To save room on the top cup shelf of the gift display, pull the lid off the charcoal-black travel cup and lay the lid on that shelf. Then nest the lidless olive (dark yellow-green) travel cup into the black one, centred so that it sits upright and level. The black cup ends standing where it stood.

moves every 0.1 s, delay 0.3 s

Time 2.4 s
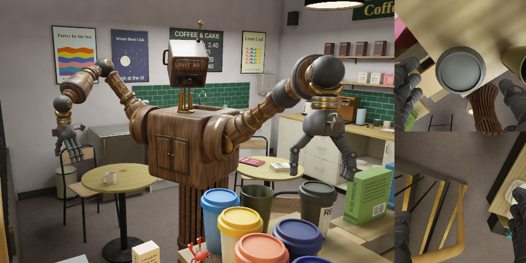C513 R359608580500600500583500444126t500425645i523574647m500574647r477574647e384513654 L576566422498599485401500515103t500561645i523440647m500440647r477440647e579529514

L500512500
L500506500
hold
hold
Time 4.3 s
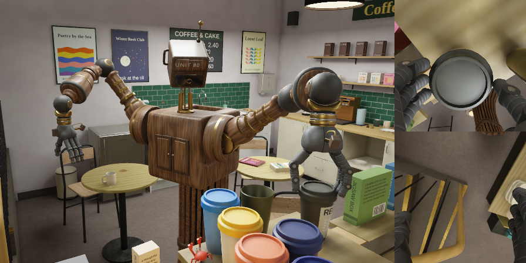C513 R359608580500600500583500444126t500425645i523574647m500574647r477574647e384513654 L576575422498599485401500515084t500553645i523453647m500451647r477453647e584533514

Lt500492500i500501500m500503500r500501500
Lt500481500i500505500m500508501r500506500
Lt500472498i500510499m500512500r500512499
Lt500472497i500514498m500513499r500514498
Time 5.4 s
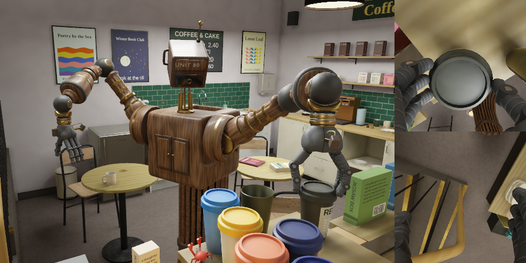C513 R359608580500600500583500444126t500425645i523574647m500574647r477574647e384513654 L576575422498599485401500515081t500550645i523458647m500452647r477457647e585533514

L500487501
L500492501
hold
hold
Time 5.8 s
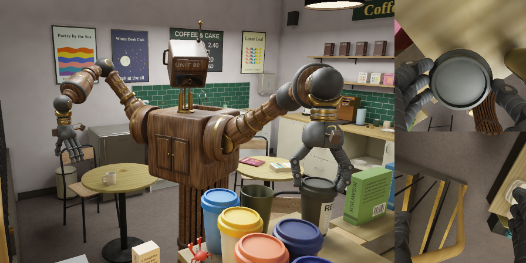C513 R359608580500600500583500444126t500425645i523574647m500574647r477574647e384513654 L576571421498599485401500515081t500550645i523458647m500452647r477457647e583531514

hold
L500499500
hold
hold
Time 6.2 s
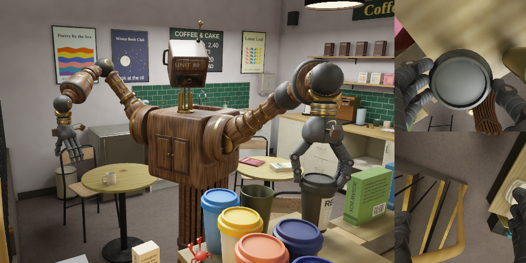C513 R359608580500600500583500444126t500425645i523574647m500574647r477574647e384513654 L576569422498599485401500514081t500550645i523458647m500452647r477457647e581530514

hold
hold
R503496504498500500500t500504500i500496500m500496500r500496500 L498497504
R506493507496499499500t500512500i500488500m500488500r500488500 L494494508500500501500
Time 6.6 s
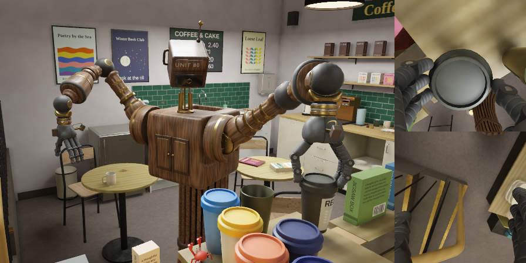C513 R359608580500600500583500444126t500425645i523574647m500574647r477574647e384513654 L576569422498599485401500515081t500550645i523458647m500452647r477457647e581530514

R510494510493497498500 L488492516500501502500
R513498511491495496500t500510499i500490499m500490499r500490499 L482492522501501502500
R515507508490493494500t500507499i500490499m500490499r500490499 L480494523501501502500
R515517502490491494500t500506500i500489500m500489500r500489500 L480496521501502503500
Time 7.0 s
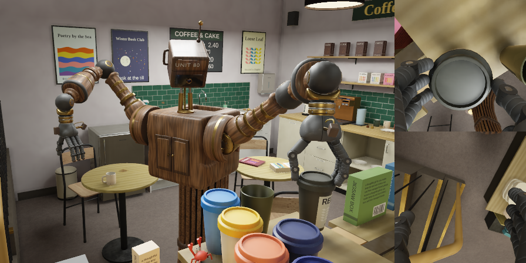C513 R361607581501600497583498444122t500429646i523569647m500569647r477569647e384515659 L575568423497599485401499515081t500550645i523458647m500452647r477457647e582530515

R516525495490490493500t500506500i500495500m500495500r500495500 L480499519501502503500
R518531490490489491500t500507500i500495500m500495500r500495500 L479501518502502503500
R519535487490489490500t500508500 L478503518502502504500
R520537487491490490500t500501500i500496500m500496500r500496500 L478502519501502505500
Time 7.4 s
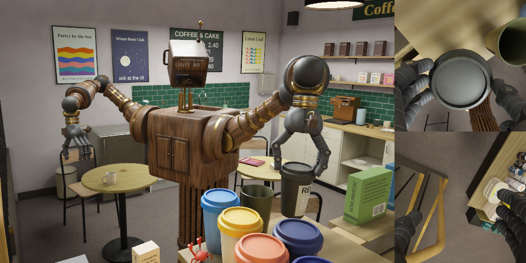C513 R368611584511598481588482457095t500440645i523553646m500553646r477553646e373536677 L565566434493599486402495517081t500550645i523458647m500452647r477457647e587528521

R520536488491491491500t500497499i500499500m500499500r500499500e487572500 L479502519501502505500
R519532489491492491500t500500499i500499500m500499500r500499500e493570499 L481502517502502504500
R518530488491493491500t500511500i500495500m500495500r500495500e500561498 L481503515502502504500e500500502
R516530487491494491500t500503500i500499500m500499500r500499500e505565497 L481504513501502505500e507502504
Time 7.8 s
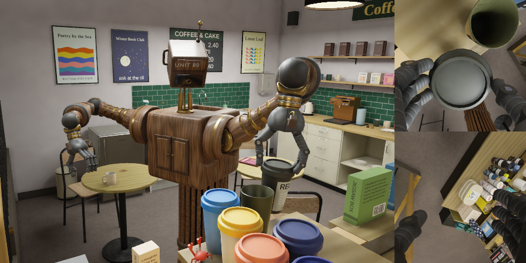C513 R377627578529591470590464475087t500446645i523550646m500550646r477550646e361567681 L555567442487598488403490520081t500550645i523458647m500452647r477457647e592529526

R516529486490495491500t500502500i500501500m500501500r500501500 L481505512501503505500
R517528484490496492500t500499500 L481506512501503505500
R516527483490496492500 L481506512501502506500
R514526481489496492500 L480506511502502506500
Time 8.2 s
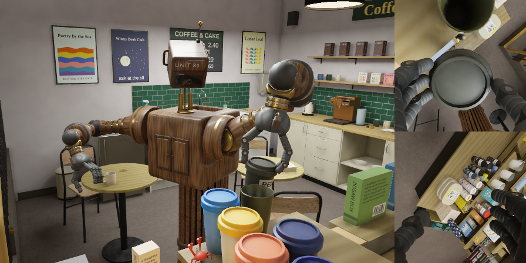C513 R385640572545580461585448491080t500449645i523547646m500547646r477547646e361598680 L547568448480598491404483523081t500550645i523458647m500452647r477457647e595530528

R512523477489497492500 L480507508502503506500
R511521474490497492500 L480509507502503506500
R510518470489496493500 L480510506501503507500
R510515465489495494500 L480511505501503507500
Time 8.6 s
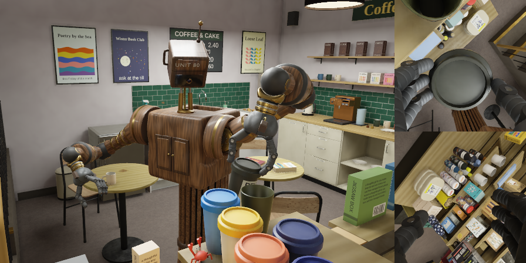C513 R392652564556567451578438506084t500448645i523549646m500549646r477549646e371630675 L538571453472596494407475526081t500550645i523458647m500452647r477457647e597532529

R512511462489494493500 L479511504502503508500
R513506457488493493500 L477514504502504509500
R513502452487492494500 L476516503501504509500
R515497451487491494500 L476517502501504509500
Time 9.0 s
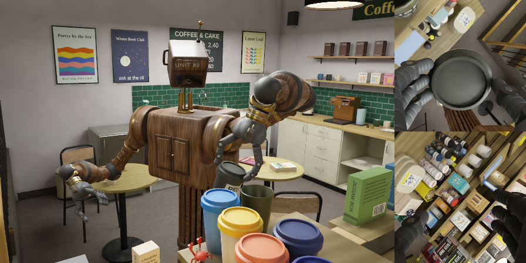C513 R396659549567551446570432522084t500448645i523550646m500550646r477550646e387655658 L528576456463593498411465530081t500550645i523458647m500452647r477457647e598534528

R517492452488489494500 L476517502502503510500
R519488454488489495500 L476517502502503510500
R521485455489489496500 L477518502501503510500
R523483457489488496500 L477518503501503509500
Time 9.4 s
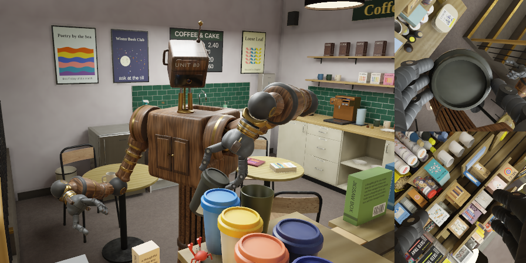C513 R403659528579533448558432545084t500448645i523550646m500550646r477550646e401665631 L517583458450587503419452534081t500550645i523458647m500452647r477457647e598538524

R525481459489488495500 L477518504501503509500
R527481462490488496500 L477518505501503508500
R530480464490487496500 L477518506500502508500
R532479466490487495500 L477517507500502508500
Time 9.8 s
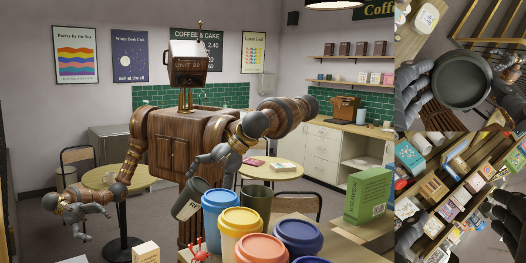C513 R413652508590518459542438566084t500448645i523550646m500550646r477550646e408661604 L506591459439579507428441536081t500550645i523458647m500452647r477457647e598542520

R535480468490487495500 L477517508501502508500
R538482471491487496500 L477517509501501507500
R539484476492488496500 L477516511500501506500
R538487483494490495500 L478515512500501506500
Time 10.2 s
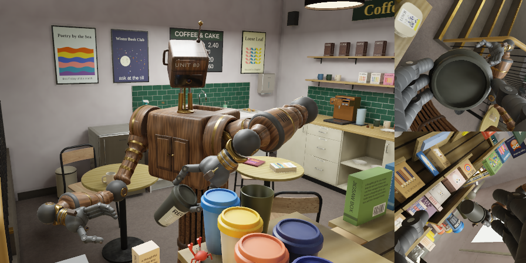C513 R424644494596507475525446580084t500448645i523550646m500550646r477550646e412650582 L497599461431572510436433538081t500550645i523458647m500452647r477457647e596543517

R533491489495492496500 L478515513500501506500
R522494494497494498500 L478515514500501505500
R512497497499497499500 L480514513500501504500
R505499499499499499500 L484510510
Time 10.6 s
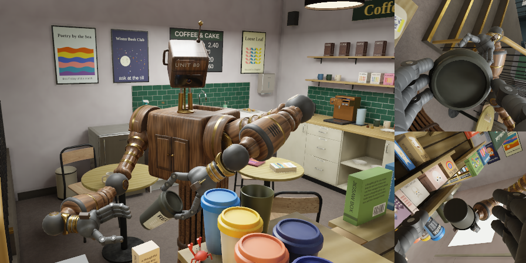C513 R442637483600497493505455589084t500448645i523550646m500550646r477550646e417635567 L486606465424564512444427538081t500550645i523458647m500452647r477457647e591541513

L490506506500500501500
L496502503
hold
L501499500
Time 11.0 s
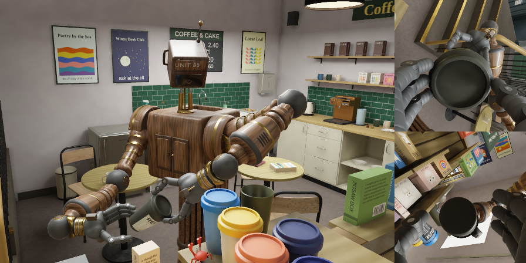C513 R448636481600494499498459591084t500448645i523550646m500550646r477550646e419630562 L478612471421560513448424539081t500550645i523458647m500452647r477457647e583537510

hold
hold
hold
hold
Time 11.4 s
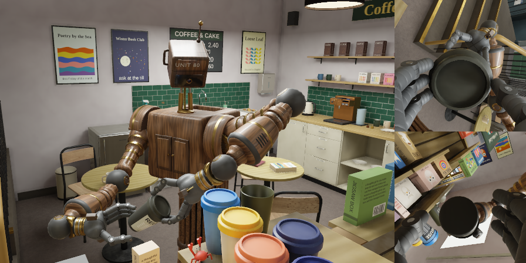C513 R449635481600494499498459591084t500448645i523550646m500550646r477550646e419630562 L477613471421560513449423539081t500550645i523458647m500452647r477457647e582536509

hold
L501499501
hold
L500499501
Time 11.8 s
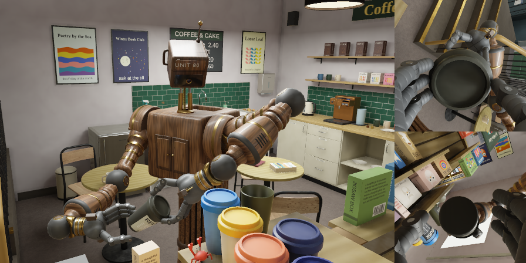C513 R448636481600494499498459591084t500448645i523550646m500550646r477550646e419630562 L477613471421560513449423539081t500550645i523458647m500452647r477457647e582536509

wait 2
Rt500507500i500495500m500495500r500495500 L495503502
L490508504
Ri500495500m500495500r500495500 L486512506
Rt500502500i500495500m500495500r500495500 L484512506
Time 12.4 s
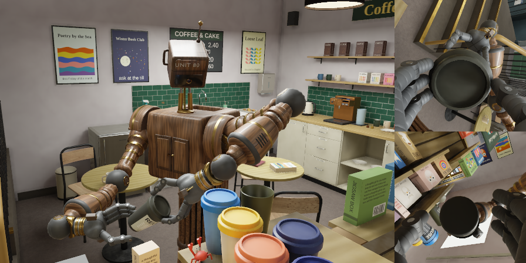C513 R448635482600494499498459591084t500448645i523550646m500550646r477550646e419630562 L477613471421560513449423539081t500550645i523458647m500452647r477457647e582536510

Rt500501500i500495500m500495500r500495500 L486511506
Rt500501500i500495500m500495500r500495500 L490509505
Rt500502500i500495500m500495500r500495500 L494506503
Rt500504500i500495500m500495500r500495500 L496503502
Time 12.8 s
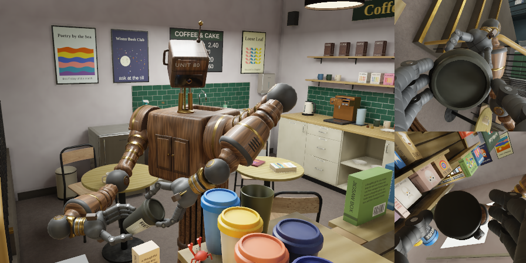C513 R448635481600494499498459591072t500454645i523544646m500544646r477544646e419630562 L471618473421560514449423539081t500550645i523458647m500452647r477457647e572531507

Rt500504500i500495500m500495500r500495500 L497502502
Rt500505500i500495500m500495500r500495500 L497502502
Rt500501500i500495500m500500501r500495500 L496502502
Ri500495500r500495500 L496502502
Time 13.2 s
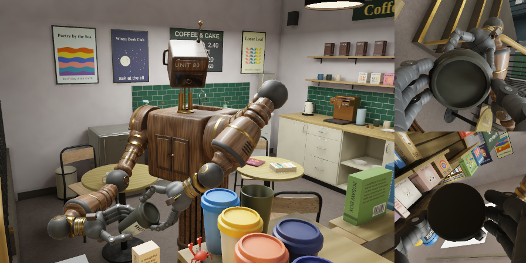C513 R448636481600494499498459591067t500455645i523539646m500539646r477539646e419630562 L468621475421560514449423539081t500550645i523458647m500452647r477457647e565529505

Rt500499500i500495500r500500501 L497502502
Ri500495500m500499499 L498502502
Rt500505500i500499500m500497499r500498500
Rt500515498i500495499m500493498r500492498 L499501501
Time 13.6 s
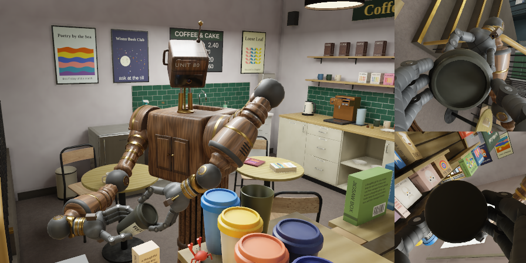C513 R448636482600494499498459591063t500457645i523533646m500538647r477534646e419630562 L466622475421560513448423538081t500550645i523458647m500452647r477457646e562528505

Rt500524495i500491498m500489498r500488497 L499500501
Rt500526494i500488497m500487498r500487497
Rt500526494i500487497m500486498r500486497
Rt500525495
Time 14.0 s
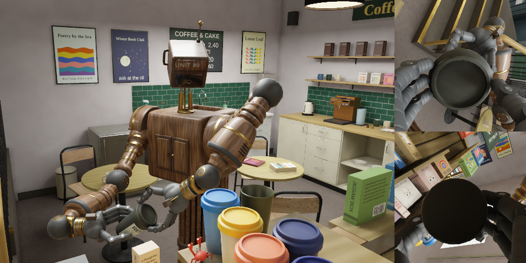C513 R448636482600495499498459591063t500457645i523532647m500537647r477535647e419630562 L465623476421560513448423538081t500550645i523458647m500452647r477457646e561528504

hold
L503498500
L506495499
L508492497
L510491497
L509492497
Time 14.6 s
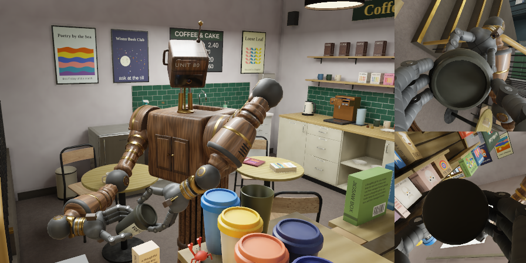C513 R448636482600494499498459591060t500459644i523531646m500537646r477534646e419630562 L465623476421560514449423538081t500550645i523458647m500452647r477457646e561528505

L507494498
L503497499
hold
hold
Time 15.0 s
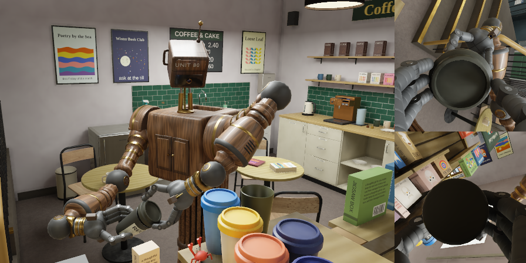C513 R448635482600494499498459591060t500459644i523531646m500537646r477534646e419630562 L470619474421560513449423539081t500550645i523458647m500452647r477457646e569530506

hold
L503495499
L507489497501500499500
L511480494501499496500
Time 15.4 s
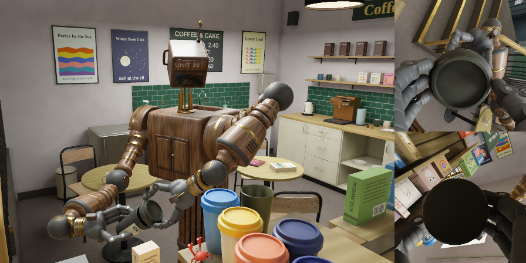C513 R448636481600494499498459591060t500459644i523531646m500537646r477534646e419630562 L470618474421560513449423539081t500550645i523458647m500452647r477457646e570531506

L514471490501498494500
L517463486501498493500
L520459484501497492500
L522458482501496491500
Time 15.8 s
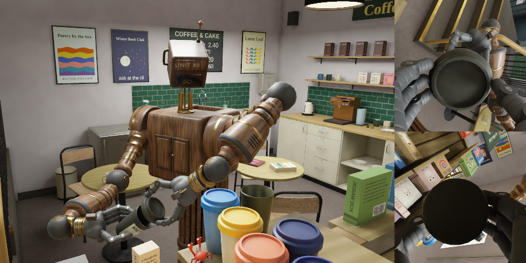C513 R448636481600494499498459591060t500459644i523531646m500537646r477534646e419630562 L473614472422562514446424538081t500550645i523458647m500452647r477457646e574530509

L523459480501495491500
L525461478501494491500
L526463477500493491500
L528466476499493491500
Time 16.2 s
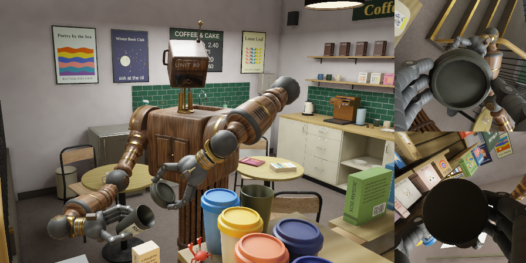C513 R448635482600494499498459591060t500459644i523531646m500537646r477534646e419630562 L480599466429569511438430534081t500550645i523458647m500452647r477457646e578526516

L529468476499492491500
L531471475499491491500
L532473473499491491500
L534476472498491492500
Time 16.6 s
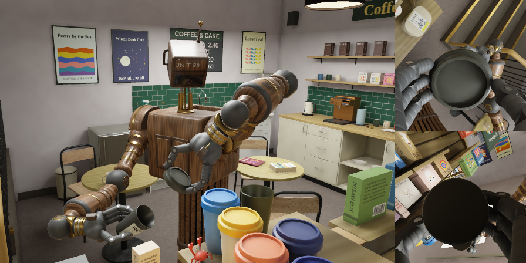C513 R448636481600494499498459591060t500459644i523531646m500537646r477534646e419630562 L492582455438578505425439527081t500550645i523458647m500452647r477457646e578521521

L535480472498490492500
L536483471498489492500
L537485471497489492500
L538488471497490492500
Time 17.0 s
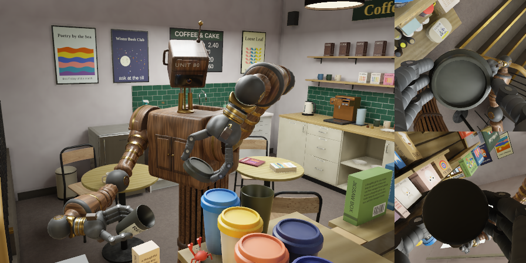C513 R448635482600494499498459591060t500459644i523531646m500537646r477534646e419630562 L506570443449586496415450517081t500550645i523458647m500452647r477457646e575519522

L539491471498490492500
L539494470498489492500
L539498470498489492500
L540502471500490491500
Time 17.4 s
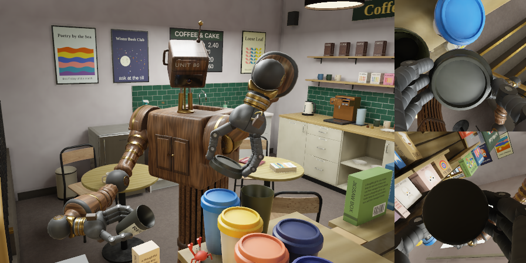C513 R448635482600494499498459591060t500459644i523531646m500537646r477534646e419630562 L525562428462591484407462503081t500550645i523458647m500452647r477457646e572520519

L539507472502491490500
L533515475504493490500
L528522479505494490500
L521532484506495491500
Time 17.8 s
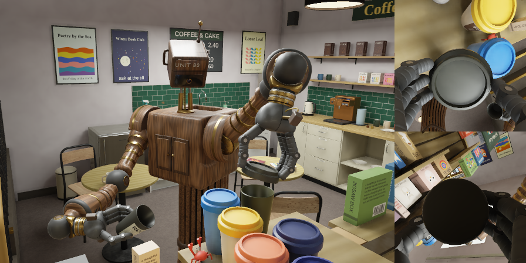C513 R448635482600495499499459591060t500459644i523531646m500537646r477534646e419630562 L543561415477595478404474488081t500550645i523458647m500452647r477457646e567524511

L515542489506496492500
L510547494505497493500
L505548498504498495500
L502544500502499497500
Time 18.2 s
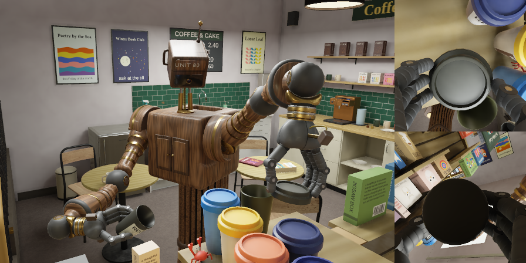C513 R448636481600494499499459591060t500459644i523531646m500537646r477534646e419630562 L556571405492598484403489477081t500550645i523458647m500452647r477457646e557535498

L501536500501499497500
L500527501
L499519501
L499513501
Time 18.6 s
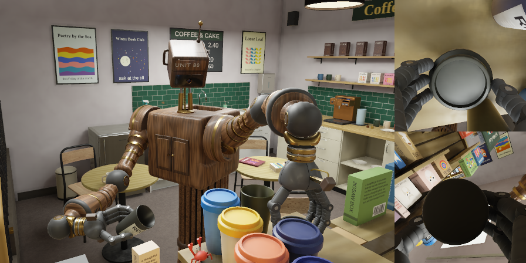C513 R448636481600494499498459591060t500459644i523531646m500537646r477534646e419630562 L559592403501600490404498474081t500550645i523458647m500452647r477457646e558540495

L500510501
L501507501
hold
hold
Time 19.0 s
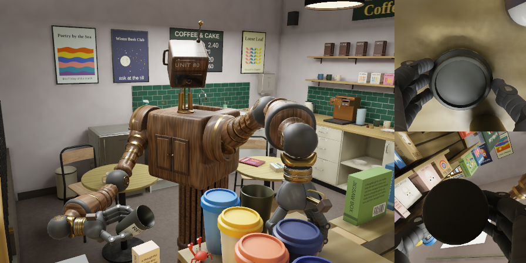C513 R448636481600494499498459591060t500459644i523531646m500537646r477534646e419630562 L559602404502600491404500473081t500550645i523458647m500452647r477457646e560541495

hold
L501500500
hold
L500500500
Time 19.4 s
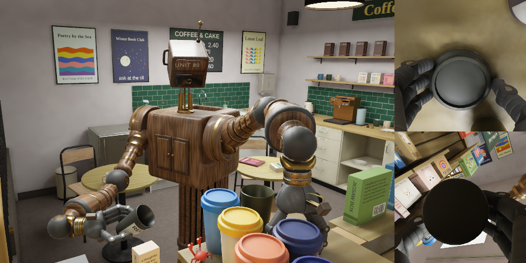C513 R448635482600494499498459591060t500459644i523531646m500537646r477534646e419630562 L559603404503600491404500473081t500550645i523458647m500452647r477457646e560542495

hold
Ri500486497r500486498 L500499500
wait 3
L501500501t500475498i500514499m500513500r500514500
Lt500489500i500506500m500506500r500506500
Lt500501500i500499500m500499500r500499500
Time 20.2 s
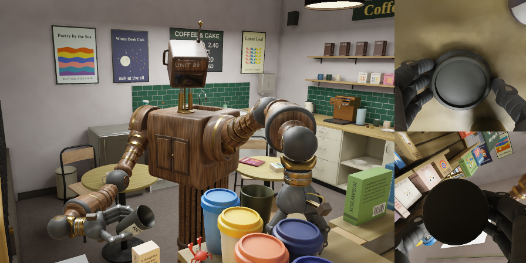C513 R448636481600494499498459591060t500459644i523531646m500537646r477534647e419630562 L559603404502600491404500473081t500550645i523458647m500452647r477457646e560542495

Lt500502500i500498500m500498500r500498500
L500500500t500503500i500497500m500497500r500497500
Lt500503500i500496500m500496500r500496500
L500500500500500500500t500506500i500490500m500494500r500489500
Lt500504500m500497500r500488500
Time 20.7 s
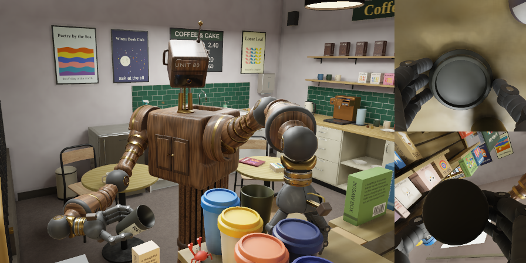C513 R448636482600494499498459591060t500459644i523531646m500537646r477533647e419630562 L559603404503600491404500473085t500553645i523456647m500450647r477456646e561542495

Lt500501500r500489500
Lr500493500
Lr500497500
L500497501t500502500i500497500m500498500r500497499
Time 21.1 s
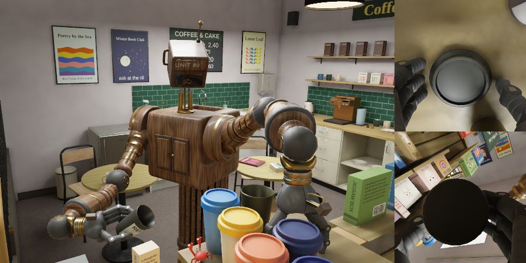C513 R448635482600494499498459591060t500459644i523531646m500537646r477533647e419630562 L559603404503600491404500473094t500557645i523447647m500446647r477446647e560542495

L500493501
L499484501499501500500r500501500
L498473501499504501500
L494463503499506501500r500503501
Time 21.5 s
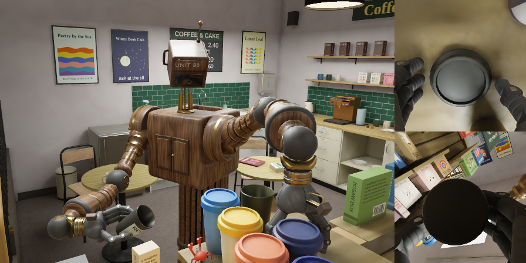C513 R448636481600494499498459591060t500459644i523531646m500537646r477533647e419630562 L559603404503600491404500473093t500556645i523446647m500446647r477442647e560542495

L489457505498507502500
L485456509497509503500
L483457513497511502500
L481463520498513501500
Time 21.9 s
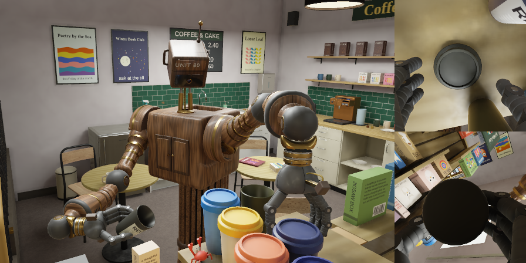C513 R448636481600494499498459591060t500459644i523531646m500537646r477533647e419630562 L557589404501599489402498480096t500558645i523444647m500444647r477443647e559539496

L477471528499514499500
L477482530499513497500
L479491528499512497500
L484497521500509498500
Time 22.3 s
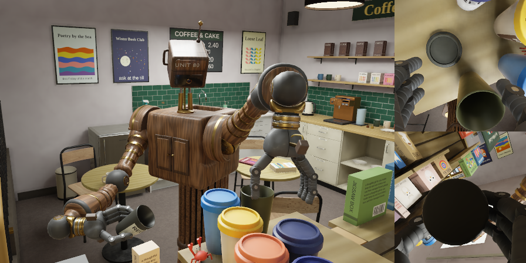C513 R448636481600494499498459591060t500459644i523531646m500537646r477533647e419630562 L549572411496599486400496498096t500558645i523444647m500444647r477443647e559529502

L490501513500505499500
L495502506
hold
hold
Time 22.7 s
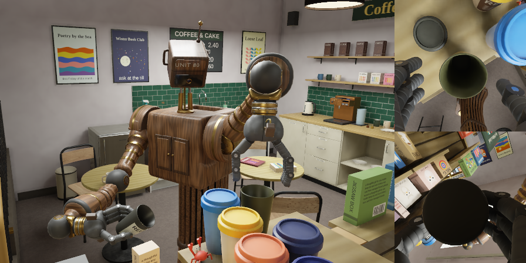C513 R448635482600494499498459591060t500459644i523531646m500537646r477533647e419630562 L540569422498599485401500513096t500558645i523444647m500444647r477443647e564520513

hold
L500504501t500499500i500501500m500501500r500501500
L500510501i500501500r500500499
L501516500t500493501i500503500m500504500r500503500
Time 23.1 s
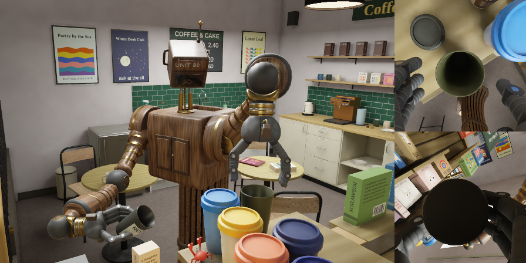C513 R448636481600494499498459591060t500459644i523531646m500537646r477533647e419630562 L540569423498599485401500514096t500558645i523444647m500444647r477443647e564520514

L501520499t500499500i500500499m500501500r500500499
L501518500t500493500i500503500m500504500r500504500
L500512501t500500499m500501500r500502500
L500505501500501500500t500497500i500503500m500503500r500504500
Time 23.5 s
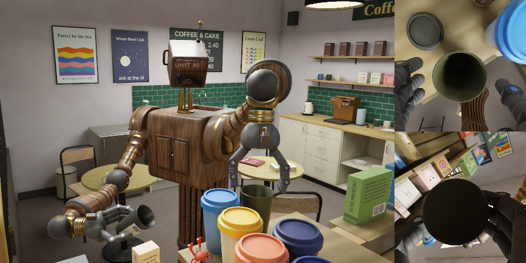C513 R448635482600494499498459591060t500459644i523531646m500537646r477533647e419630562 L540575423498599485401500514091t500555645i523445647m500446647r477445647e566521514

Lt500502500i500501500m500499500r500501500
Lm500499500
Lt500498500i500504500m500504500r500505500
Lt500496500i500505500r500506500
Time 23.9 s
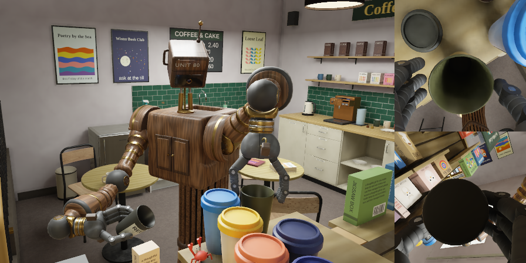C513 R448636481600494499498459591060t500459644i523531646m500537646r477533647e419630562 L540579423498599485401500515087t500553645i523447647m500448647r477448646e568522513

Li500505500m500505500
Lt500496500i500505500m500505500r500506500
Li500505500m500505500r500506500
Li500505500m500505500
Lt500497500i500505500m500505500r500505500
